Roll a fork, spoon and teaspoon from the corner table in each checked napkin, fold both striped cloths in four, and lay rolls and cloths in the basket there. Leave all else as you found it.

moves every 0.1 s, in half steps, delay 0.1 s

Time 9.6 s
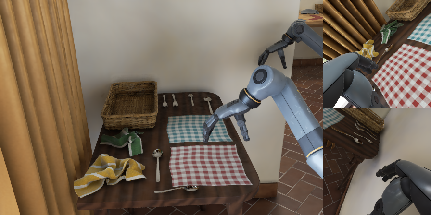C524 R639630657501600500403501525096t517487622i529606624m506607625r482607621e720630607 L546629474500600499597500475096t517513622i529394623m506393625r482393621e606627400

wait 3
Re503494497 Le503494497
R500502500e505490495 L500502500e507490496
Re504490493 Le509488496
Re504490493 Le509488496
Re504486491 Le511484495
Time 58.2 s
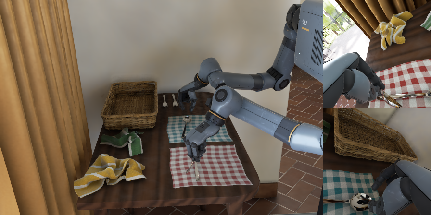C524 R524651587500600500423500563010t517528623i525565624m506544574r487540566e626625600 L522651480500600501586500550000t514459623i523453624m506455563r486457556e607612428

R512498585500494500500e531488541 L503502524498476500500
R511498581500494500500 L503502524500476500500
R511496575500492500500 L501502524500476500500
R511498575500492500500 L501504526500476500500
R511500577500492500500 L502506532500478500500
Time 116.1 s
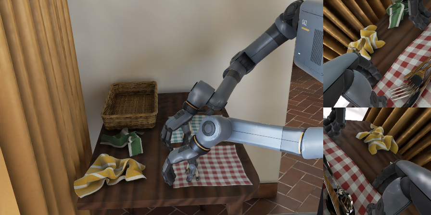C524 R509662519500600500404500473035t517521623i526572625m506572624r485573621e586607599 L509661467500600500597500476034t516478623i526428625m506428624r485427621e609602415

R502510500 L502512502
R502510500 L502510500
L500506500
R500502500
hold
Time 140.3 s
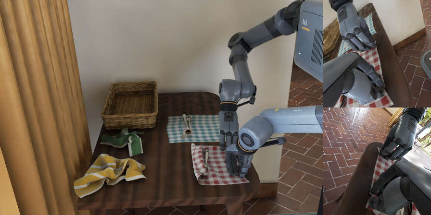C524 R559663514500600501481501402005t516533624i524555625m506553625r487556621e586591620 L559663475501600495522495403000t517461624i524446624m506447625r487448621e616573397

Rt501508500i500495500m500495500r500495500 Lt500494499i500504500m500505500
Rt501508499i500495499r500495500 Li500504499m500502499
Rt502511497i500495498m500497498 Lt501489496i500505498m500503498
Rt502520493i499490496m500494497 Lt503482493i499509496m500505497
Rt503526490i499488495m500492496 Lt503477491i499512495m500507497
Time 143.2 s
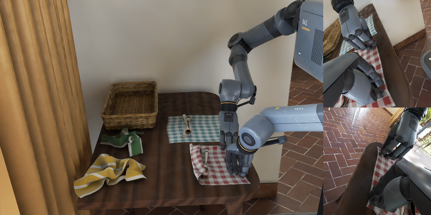C524 R559663514500600501481501402000t515536625i524547624m506549625r487548621e586591620 L559661473501600496522496403016t516469624i525437625m506437625r486435622e617570397

L501502494502500500500t501507500i501493499m500493500r499495499
L501500494502500500500
L499500492502500500500r500499500
L499502492502500500500
L499502492502500500500
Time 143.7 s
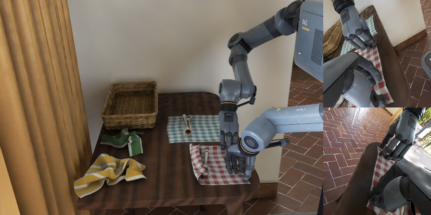C524 R559663514500600501481501402000t515536625i524547624m506549625r487548621e586591620 L559661472500600498522498403030t517476624i526430625m506430625r485430621e618569396

hold
hold
hold
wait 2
L498504500
L498508500
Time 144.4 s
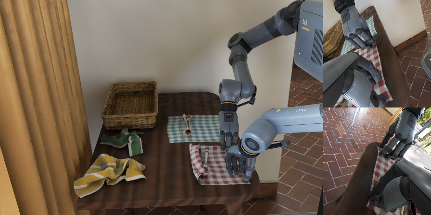C524 R559663514500600501481501402000t515536625i524547624m506549625r487548621e586591620 L559662471500600499522499402030t517476624i526430625m506430625r485430621e619569396

L498510500
L500508498
L500508498
L500510498500500500500
L500510498m500499500
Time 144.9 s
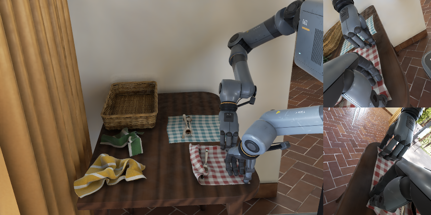C524 R559663514500600501481501402000t515536625i524547624m506549625r487548621e586591620 L559663471500600499522499402030t517477624i526430624m506431624r485430621e618570396

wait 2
L500504498
L500500498i500499501
L498498500
L498496502
L499498506
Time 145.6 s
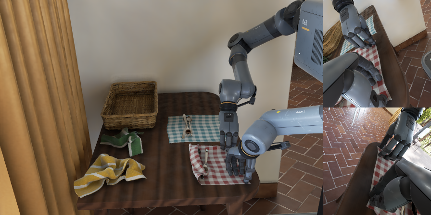C524 R559663514500600501481501402000t515536625i524547624m506549625r487548621e586591620 L559663471500600499522499402030t517476624i526429625m506430624r485430621e619570396

L499500508
L499504506502500500500
L498508500
L498510498
L500512498i500501499
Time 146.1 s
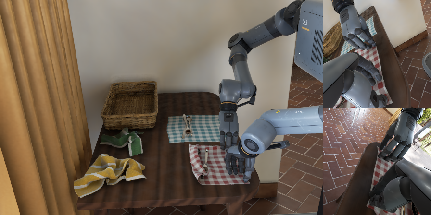C524 R559663514500600501481501402000t515536625i524547624m506549625r487548621e586591620 L559663473500600500522500402030t517476624i526430625m506430624r485430621e618570396

L500514498
hold
hold
L500512500t500498500i500501500m500502500r500503500
L498512500t500496500i500503500m500505500r500505500
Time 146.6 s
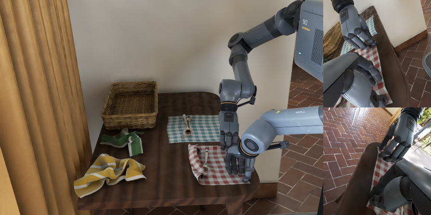C524 R559663514500600501481501402000t515536625i524547624m506549625r487548621e586591620 L559663473500600499522500403030t517476623i526430624m506430624r485430621e618571396

L498512502
Lt500495500i500503500m500505500r500505500
L498514502t500494500i500503500m500505500r500505500
L498514504i500504500m500505500r500505500
L498514504t499492499m500505500r500505500
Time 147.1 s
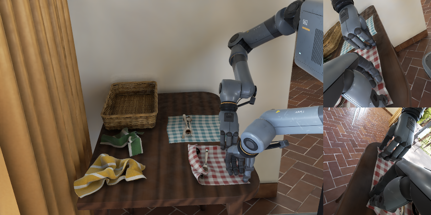C524 R559663514500600501481501402000t515536625i524547624m506549625r487548621e586591620 L559663473500600499522499403026t517478624i525433624m506437624r486438621e618571397

L498514504t499491499i500504500m500505500r500505500
L498514504t500490499i500504500m500505500r500505500
L498514504i500504500m500505500r500505500
Lt501490499i500505500m500505500r500505500
Lt501490499i500505500m500505500r500505500
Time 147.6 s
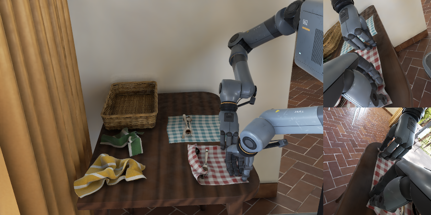C524 R559663514500600501481501402000t515536625i524547624m506549625r487548621e586591620 L559663474500600499522499403018t516476624i525438625m506444625r487445621e617572397

Lt501490499i500505500m500505500r500505500
Lt501491499i499506500m500505500r500505500
Lt500491500i499506500m500504500
Lt500493500i500501500
Lt500493499
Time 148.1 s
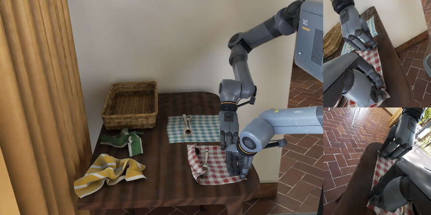C524 R559663514500600501481501402000t515536625i524547624m506549625r487548621e586591620 L559663475500600500522500402002t517466624i524444625m506452625r487452621e617572397

Lt500491499i500500499
Lt500491499
Lt500491499
Lt500491497i500504499m500503498
Lt501484494i499508497m500505497
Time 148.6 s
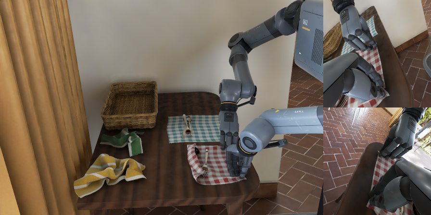C524 R559663514500600501481501402000t515536625i524547624m506549625r487548621e586591620 L559663475500600500522500403000t517462625i524443625m506451626r487453621e617572397

Lt502477491i499511496m500508496
R498510502 L500512498t503475490i499509496
R498508502 L500510498i499509497
L500508498
R498506502 L500506498
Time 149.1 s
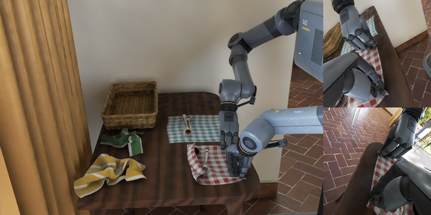C524 R559663514500600501481501402000t515536625i524547624m506549625r487548621e586591620 L559663475500600500522500402000t517460624i524447624m506450625r487453621e617572397

R498504502498500498500 L500504498t503477491
hold
R498504502
hold
hold
R495496505 L498494496
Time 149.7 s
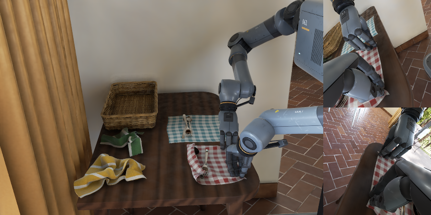C524 R559663514500600500481500402000t515536625i524547624m506549625r487548621e586591620 L559663475500600500522500402000t517460624i524447624m506450626r487453621e618572397

R491486507 L493486495
R491480505 L489480495
R490480503 L491480495
R488482503 L491482495
R488482503 L487482495
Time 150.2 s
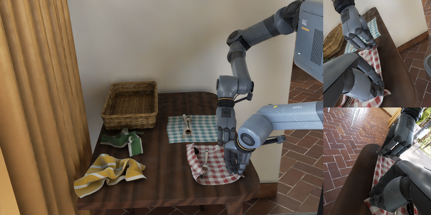C524 R556659515500600500481500402000t515536625i524548624m506549625r487548621e585587622 L556658473500600500522500402000t517459624i524446624m506450626r487453621e617569396

R486482504 L485482496
R486484504 L485484496
R484484504 L485486496
R484484504 L485486496
R482486504 L481486496i499512495
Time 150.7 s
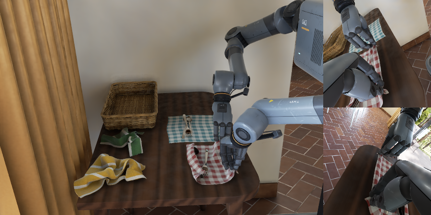C524 R553654516500600500481500402000t515536625i524548624m506549625r487548621e583585622 L553654473500600500522500402000t517457624i524444625m506453625r487453621e616567396

R482488504 L481486496
R488492503 L490492497
L496498498
hold
hold
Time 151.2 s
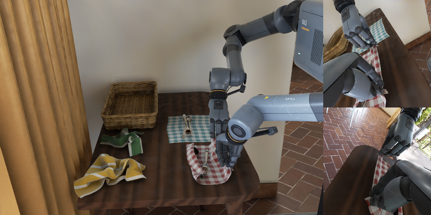C524 R550652516501600500481500402000t515536624i524548624m506549625r487548621e582582622 L550651473500600500522500402000t517457623i524444625m506453625r487453621e615567397

R484498502501500494500 L486498498499500494500
R468494502500500486500 L470496498500500486500
R458494501502500484500 L462494498500500482500
R460494501502500482500 L462496498500500482500
R462494500500500482500 L464496498498500482500
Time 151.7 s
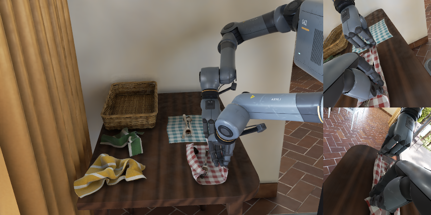C524 R544651516510599500481502402000t515536624i524548624m506549625r487548621e578579619 L544650473510599501522498402000t517457623i524444625m506453625r487453621e610570399

R464496500500500484500 L468496500498500482500e456512523
R464498500502500484500 L468498500500500482500
R462498500502500482500 L466500498500500482500
R462502500502500480500 L466504498500500482500
R462504500500500480500 L466506500500500480500
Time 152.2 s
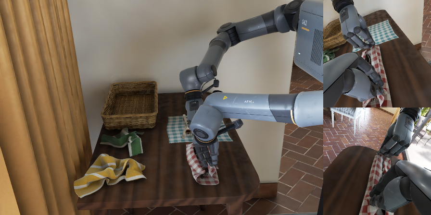C524 R534650515527596501482506402000t515536624i524547624m506549625r487548621e572578611 L535649473527596501521495402000t517457623i524444625m506453625r487453621e598574405

R464506500500500480500 L466506500500500480500
R464508500502502480500 L468508500500500480500
R462510500502500480500 L468510498498500480500
R464512500502500480500 L468510498498500482500
R464512498502500480500 L468510498500500482500
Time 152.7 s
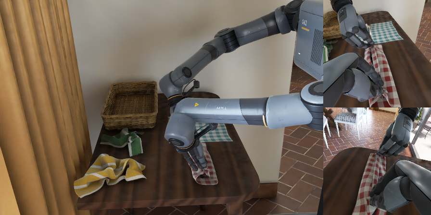C524 R524652515547588501484510402000t515536624i524547624m506549625r487548621e566581594 L526652473547588501520490402000t516457623i524444625m506453625r487453621e584580420

R464512500500500482500 L470512498500500482500
R470512501500500484500 L474512499498500484500
R470510501501502488500 L478510499498500486500
R476508501501502490500 L482508498499500488500
R486506502501500492500 L478510499499500488500
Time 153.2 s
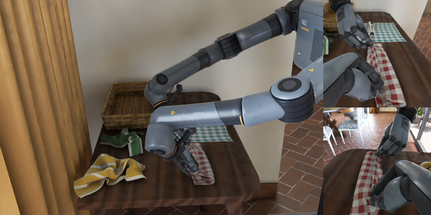C524 R516654515559581500485511402000t515536624i523547624m506549625r487548621e564582576 L520654473559581501518488402000t516456623i524444625m506453625r487453621e575582433

R498506502 L469504496e456496610
R500504504504500500500e503496473 L486504498499500494500e467494615
Re503500488 L506508503499500492500e484496572
Le497502525
R502498500500500500500
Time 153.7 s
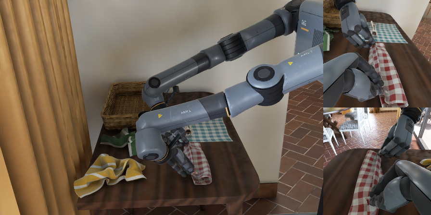C524 R515655515561579501485513402000t515536624i523547624m506549625r487548621e564579561 L517656473565576501517487402000t516456623i524444625m506453625r487453621e566581458

hold
L500500498
hold
hold
hold
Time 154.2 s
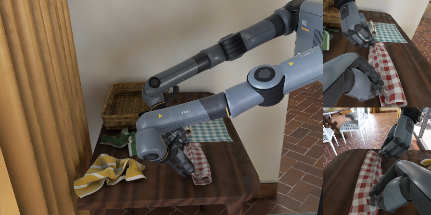C524 R516655515562579501486513402000t515536624i523547624m506549625r487548621e564579561 L517656473565576501517487402000t516456623i524444625m506453625r487453621e567581457

hold
hold
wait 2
R492502501501500506500e500506518 L494504499499500506500e511516475
R486506502501500512500 L492506499499500510500e522528449
R486508502499500512500 L490504499499500512500e523524453
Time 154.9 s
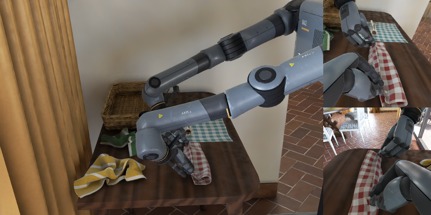C524 R515655515560580501485513402000t515536624i523547624m506549625r487548621e564580562 L517656473564577501517487402000t516456623i524444625m506453625r487453621e568583455

R488506501499500512500 L490502499499500512500e516516468
R486506502500500514500 L490504499499500512500e514512478
R484506502500500514500 L488504499500500514500e512514480
R486508502500500514500 L488504497500500514500
R486508502500500514500 L488504497499500512500
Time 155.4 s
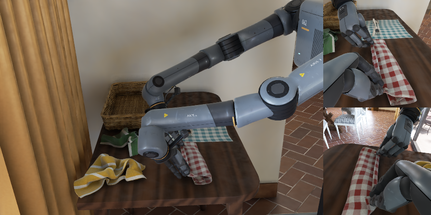C524 R510658515549587501484511402000t515536624i524547624m506549625r487548621e564582571 L513658472553585500519488403000t516456623i524444625m506453625r487453621e573588445

R486508502499500512500 L488504499499500512500
R486506502499500512500 L490504499499500512500
R490504501 L494502497501500508500
L498500498
hold
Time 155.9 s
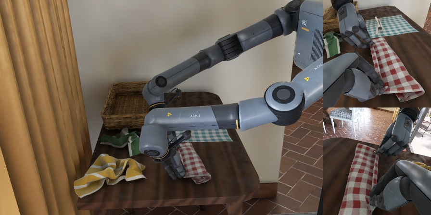C524 R507659515541591501483509402000t515536624i524547624m506549625r487548621e564582572 L510659472546589501520490403000t516456623i524444625m506453625r487453621e574589443

hold
hold
R510486503501500506500e509510559 L514490500499500506500
R524474501501500512500 L526478501499500512500
R537470504500500514500 L536472500500500514500
R539472504500500514500 L536472500502500516500
